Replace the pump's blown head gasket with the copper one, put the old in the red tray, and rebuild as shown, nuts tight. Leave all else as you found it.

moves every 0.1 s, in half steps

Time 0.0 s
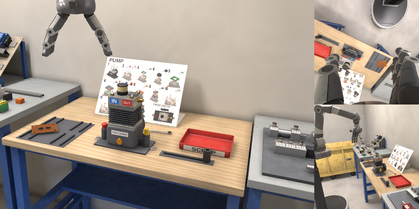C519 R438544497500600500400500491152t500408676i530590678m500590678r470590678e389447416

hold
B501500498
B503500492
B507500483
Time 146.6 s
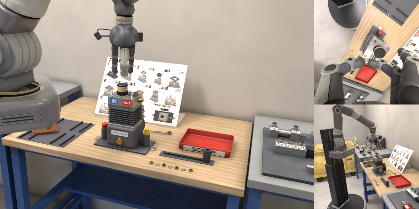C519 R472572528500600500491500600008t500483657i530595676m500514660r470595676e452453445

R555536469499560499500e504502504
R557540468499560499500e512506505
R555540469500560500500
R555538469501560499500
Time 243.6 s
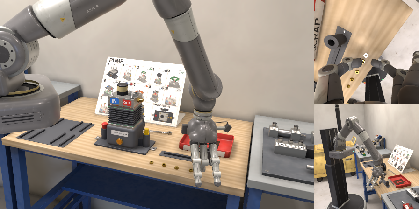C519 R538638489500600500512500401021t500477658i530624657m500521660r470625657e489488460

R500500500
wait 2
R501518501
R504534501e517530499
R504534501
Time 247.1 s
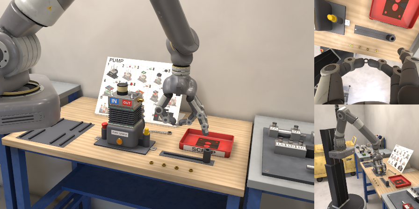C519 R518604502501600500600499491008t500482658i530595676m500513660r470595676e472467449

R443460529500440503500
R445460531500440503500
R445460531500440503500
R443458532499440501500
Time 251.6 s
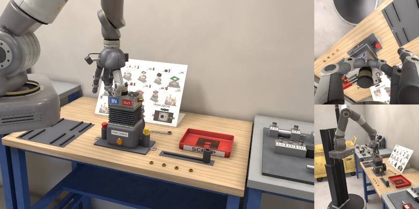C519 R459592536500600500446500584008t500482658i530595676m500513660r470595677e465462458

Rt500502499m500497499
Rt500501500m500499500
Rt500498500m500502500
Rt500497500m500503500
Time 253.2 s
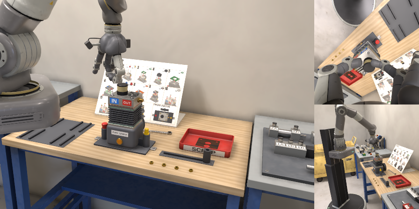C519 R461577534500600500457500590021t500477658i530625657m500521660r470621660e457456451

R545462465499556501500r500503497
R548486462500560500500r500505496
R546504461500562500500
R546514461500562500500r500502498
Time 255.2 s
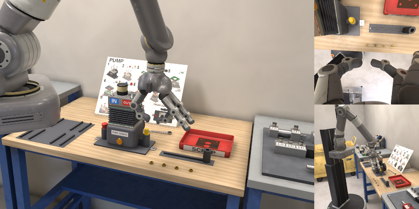C519 R499606503499600500593501463021t500477658i530625657m500521660r470625657e462459453

R500562500499562499500
R500560500499560499500e529526540
R500560500500560497500e529528540
R499562499500562497500
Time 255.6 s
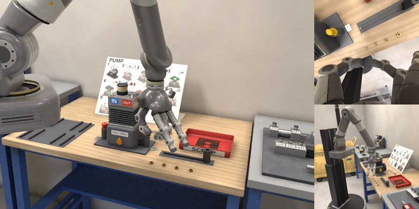C519 R499620502499600500565500424021t500477658i530625657m500521660r470625657e469465462

R500562500501562499500
R500562500501560499500
R500554500499554499500
R500544500499544499500
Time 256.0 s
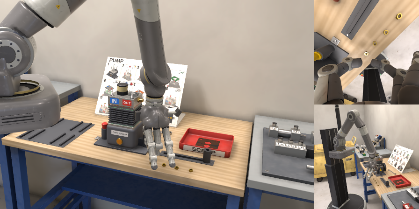C519 R499634503499600500527500404021t500477658i530625657m500521660r470625657e474472473

R500532500499532499500
R500520500501522499500
R500510500501512499500
R499506499500504500500
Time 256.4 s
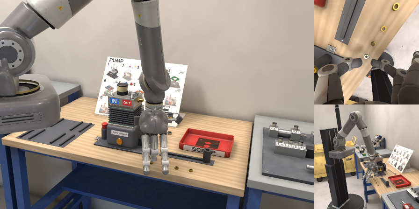C519 R499638503500600500512500401021t500477658i530625657m500521660r470625657e475476478

R500502500500502500500
R500500500
hold
hold
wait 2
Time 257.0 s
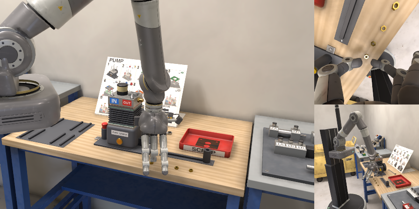C519 R499638503500600500511500401021t500477658i530625657m500521660r470625657e476476478

R500516500500496500500
R501530499500492500500
R501528499
R500518500
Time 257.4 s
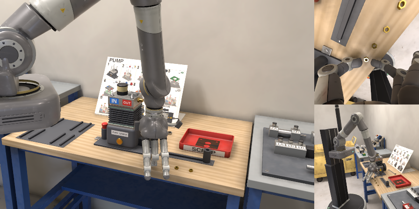C519 R499643502499600500515500401021t500477658i530625657m500521660r470625657e478480480

R500508500
hold
hold
hold
Rt500505500m500495500
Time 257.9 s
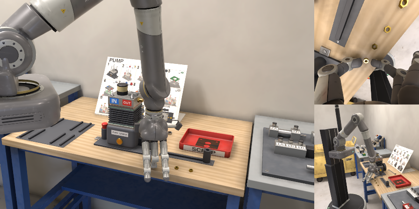C519 R499644502500600500515500401021t500477658i530625657m500521660r470625657e478481481

hold
Rm500495500
Rt500504500m500495500
Rm500495500
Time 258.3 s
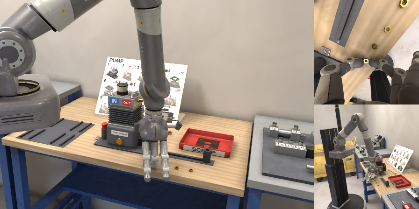C519 R499644502500600500515500401010t500482658i530625657m500515660r470625657e478480481

Rt500503500m500495500
Rt500504500m500495500
Rt500500499m500499500
R500502500t500501498i500497502m500496497r500498502
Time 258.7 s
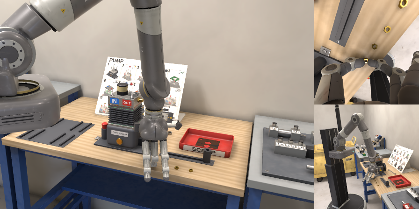C519 R499644502500600500515500401006t500483658i530625657m500512661r470625657e478480481

Rt500503497i500493506m500494496r500493506
Rt500505497i500493506m500493496
Ri500492506r500492506
R500492500i500492506m500492496r500492506
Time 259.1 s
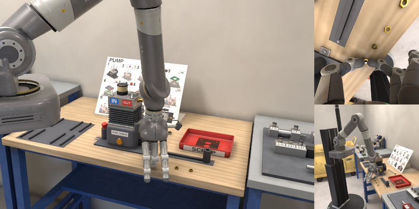C519 R499644502500600500515500401006t500483658i530616664m500512660r470616664e478481481

R500480500i500492506r500492506
R500462500500492500500i500492505r500492505
R500442500500478500500i500492505r500492505e480460457
R499426499500464500500i500492505r500492505e473450443
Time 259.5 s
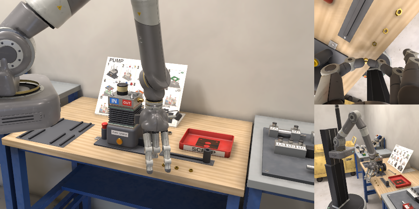C519 R499633503500600500526500404006t500483658i530606671m500511660r470606671e475474475

R501412499500454500500i500492505r500492505e465446435
R499404501499450501500i500493504r500494503e459446432
R497400503499448501500
R495402509500444503500
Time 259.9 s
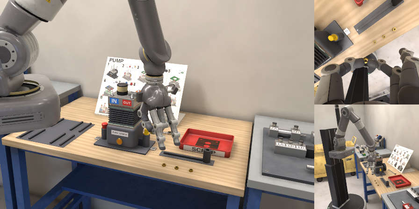C519 R498612503501600500562499421006t500483658i530598675m500511660r470599675e465462462

R487408518500442503500i500498500r500497501
R477416531500442503500
R467426545500442503500i500498501r500497501
R459438557500444503500
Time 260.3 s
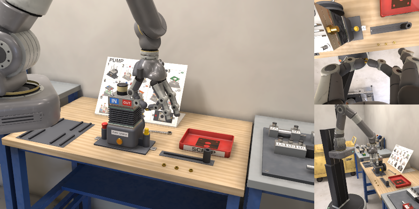C519 R493594511500600500590500456006t500483658i530596676m500511660r470595676e453454456

R451450566500444503500e478488504
R447458570501448501500e486494509
R451466566500454500500e491496513
R460478556500462500500
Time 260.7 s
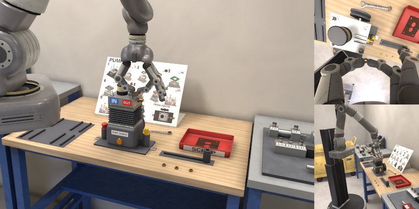C519 R482585525501600499600499493006t500483658i530595676m500511660r470595676e448451458

R472494539500474503500
R484506521500486503500
R496512507501494501500
R499510501
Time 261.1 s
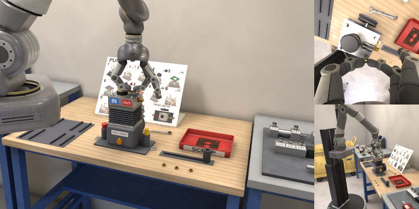C519 R479586530500600500600500504006t500483658i530595676m500511660r470595676e450453460

R500506500
hold
hold
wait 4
R501502499
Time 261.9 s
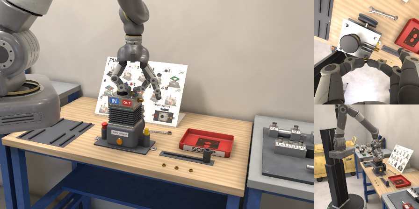C519 R479587530500600500600500503006t500483658i530595676m500511660r470595676e451453461

R501504499
R501506499
R500506500
R500506500
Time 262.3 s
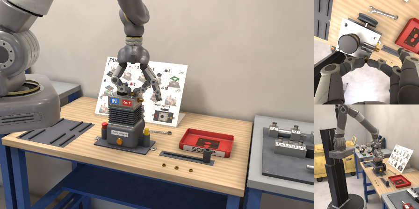C519 R479588529500600500600500503006t500483658i530595676m500511660r470595676e452453461

R500508500
R500508500
R500506500
R500504500
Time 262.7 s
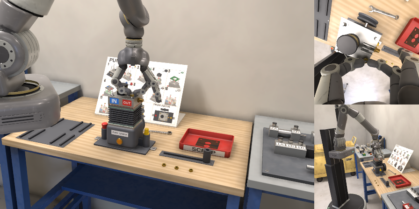C519 R479589529500600500600500503006t500483658i530595676m500511660r470595676e453454461

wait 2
Rt500504498m500494497
Rt500501499m500498499
Rt500499500m500501500
Rt500498500m500502500
Rt500496500m500504500
Rt500494500i500508496m500508500r500508496
Rt500497500i500517490r500517491
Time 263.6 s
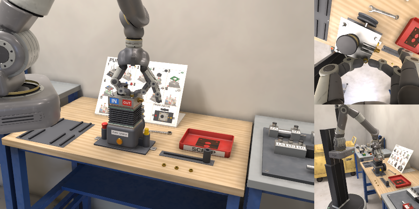C519 R479590529500600500600500503013t500479658i530597676m500515660r470597675e453454461

Ri500521487r500517490
Ri500516489r500516489
Ri500512490r500514490
Ri500508493r500510492
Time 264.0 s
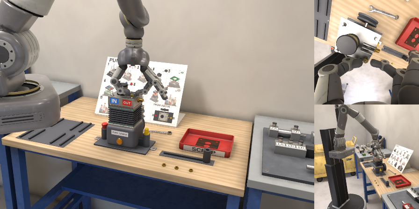C519 R479590529500600500600500503019t500478658i530619662m500520660r470618662e453454461

R497504500500500497500r500506495
R493510499500500494500i500503498
R489510503
R486508503r500505496
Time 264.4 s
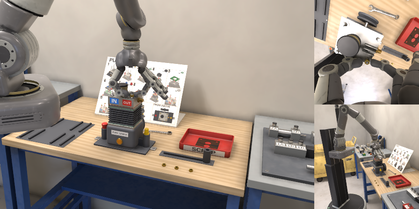C519 R478591530502600500600498503019t500478658i530625657m500520660r470621660e452454463

R488504492
R488502478r500502498
R479500475
R475500483m500496499
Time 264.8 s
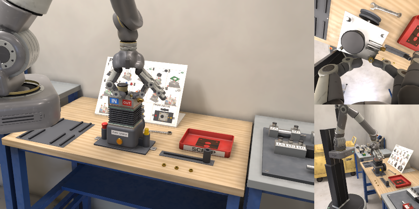C519 R475592527502600500600498503024t500478658i530624657m500525662r470624657e449452462

R503500481m500493498
R537500480500500500500m500492497
R558500496m500496499
R555500517m500501500e540520501
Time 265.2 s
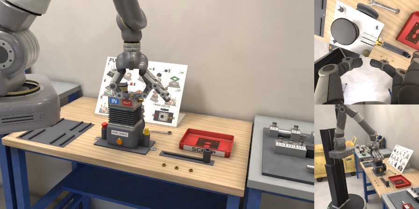C519 R481592524502600500600498503018t500478658i530624657m500518660r470624657e451453460

R515500525
R480500522
R478498536
R492500544
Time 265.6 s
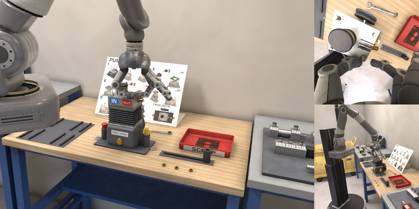C519 R480592528502600500600498503021t500476659i530624657m500520660r470624657e453454462

R488500522t500502499
R471500493t500503499
R471498476
R482500473t500501500
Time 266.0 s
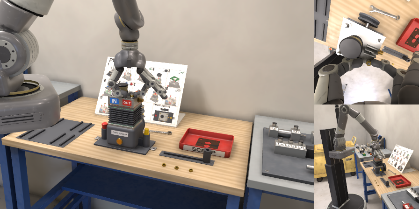C519 R476592530503600500600497503022t500478658i530624657m500523661r470624657e451453463

R481502477m500497499
R478500483m500495499
R502500480m500493498
R536500479t500499500m500492497
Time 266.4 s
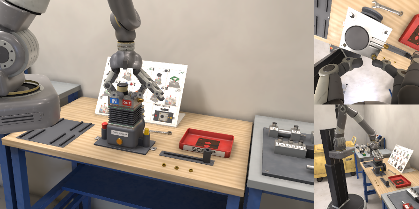C519 R474592525503600500600497503020t500478658i530624657m500522661r470624657e448451461

R558500496m500496498e531514490
R555500517m500501500e540522501
R515500525e519512509
R478500521e496500513
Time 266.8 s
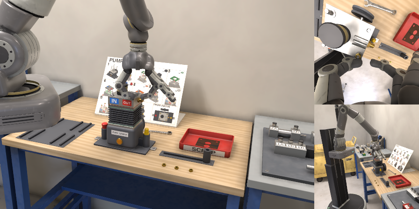C519 R483592525501600499600499503019t500477658i530624657m500519660r470624657e454454460

R478498536t500501500e501502520
R491500546
R487500523
R471500493t500503499
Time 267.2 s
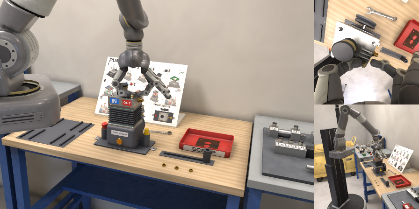C519 R480592532502600500600498503020t500477658i530624657m500520660r470624657e454455464

R472498474
R483500471t500501500
R481502477t500499500m500497499
R477500484t500499500
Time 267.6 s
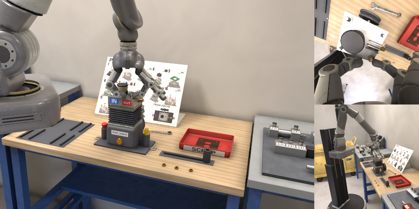C519 R475592527502600500600498503023t500478658i530624657m500525661r470624657e449452462

R501500482m500494498
R536500479m500492497
R558500496m500496499
R555500517m500500501
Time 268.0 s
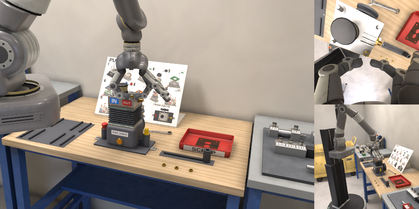C519 R481592524502600500600498503017t500478658i530624657m500518659r470624657e451453460

R515502525
R478500521m500501500e500502508
R478498536t500500501m500501500e502504515
R492500544e509510522
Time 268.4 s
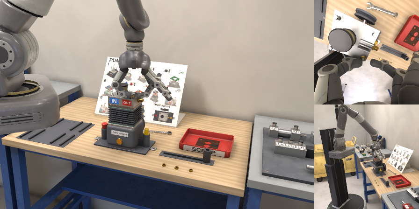C519 R480592528502600500600498503020t500476658i530624657m500519660r470624657e453454462

R495502520t500502500e501502511
R484502488e487492496
R484498482e488492492
hold
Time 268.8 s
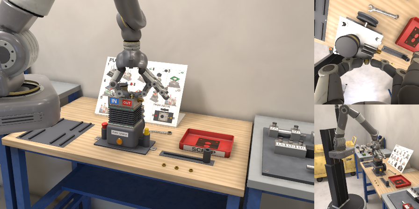C519 R478592529502600500600498503019t500478658i530624657m500520660r470624657e452454463

hold
hold
R492500503
R485500505
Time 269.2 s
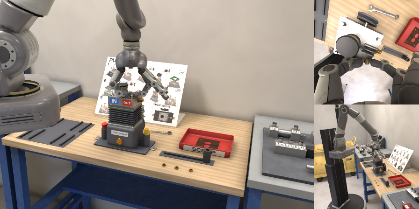C519 R478592530502600500600498503018t500478658i530624657m500520660r470624657e452454463

R487500494
R488500478
R479500475m500497499
R477500481m500494498
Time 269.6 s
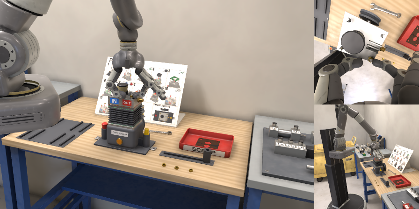C519 R475592527502600500600498503024t500478658i530624657m500526662r470624657e449452462

R502502480m500492497
R536502479m500492496
R558500496m500496498
R555500517m500501500
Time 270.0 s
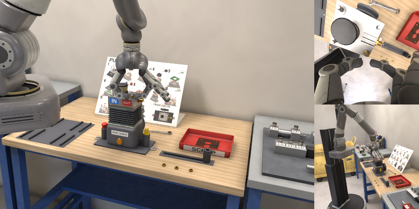C519 R481592524502600500600498503017t500478658i530624657m500518659r470624657e451453460

R517500523m500502501
R481500521
R479500535m500501501
R489502547t500499501
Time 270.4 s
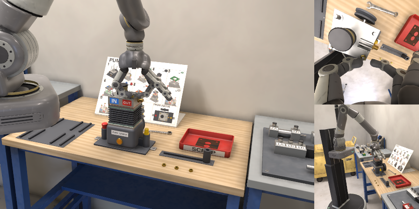C519 R480591528502600500600498503019t500477657i530624657m500520660r470624657e453454462

R487502526e503504511
R473502494
R472498474
R482498473
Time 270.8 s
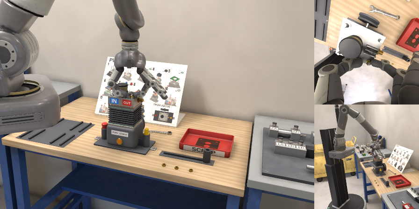C519 R476592529503600500600497503022t500477658i530624657m500523661r470624657e451453463

R481502477
R477502481m500495498
R500500479m500493498
R536500479m500492497
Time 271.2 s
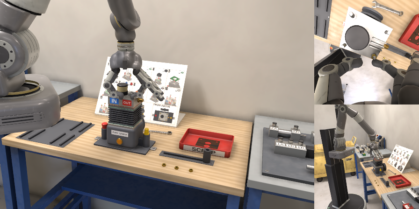C519 R474592525503600500600497503021t500478658i530624657m500521661r470624657e448452461

R558500496m500497499
R556500519m500501500
R515500525
R478500521
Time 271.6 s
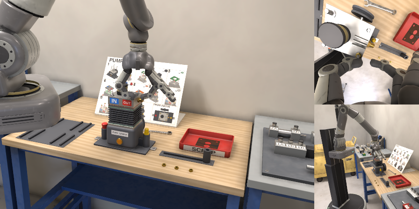C519 R484592525501600499600499503018t500478657i530624657m500519660r470624657e453454460

R478500536e504504517
R491500546e514510521
R487502523e501502511
R471502493
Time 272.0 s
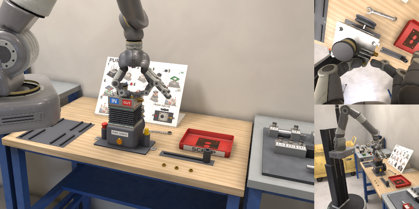C519 R479592532502600500600498503020t500477658i530624657m500520660r470624657e454455464

R471498476
R483498471
R481502477
R477502484m500495499
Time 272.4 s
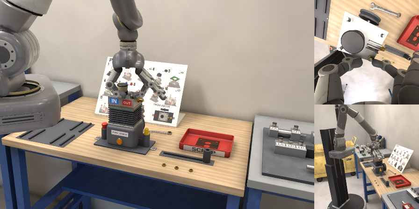C519 R475592527503600500600497503023t500477658i530624657m500524661r470624657e449452462

R501500482
R536502479m500494498
R558502496m500497499
R555500517m500500501
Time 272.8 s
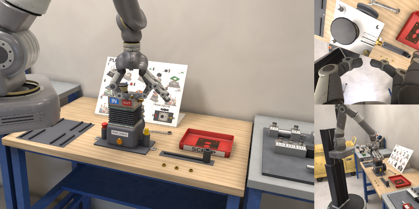C519 R481592524502600500600498503018t500478658i530624657m500519659r470624657e451453460

R515500525m500501501
R480500522m500501500
R479500538e504504517
R489502547e514510521
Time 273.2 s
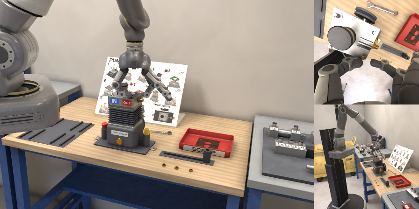C519 R480592527502600500600498503019t500477658i530624657m500520660r470624657e453454462

R486502530
R471502496
R472496474
R482498470
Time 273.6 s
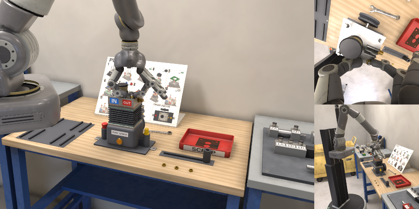C519 R476592529503600500600497503022t500477658i530624657m500522661r470624657e451453463

R481502477
R477502484m500496499
R502500480m500495499
R536502479m500494499
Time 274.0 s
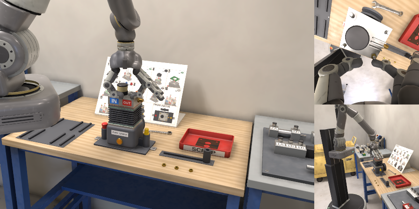C519 R474592525503600500600497503021t500478658i530624657m500521660r470624657e448451461

R558502496
R555500517m500500499
R515500525m500501500
R478500521e500502508
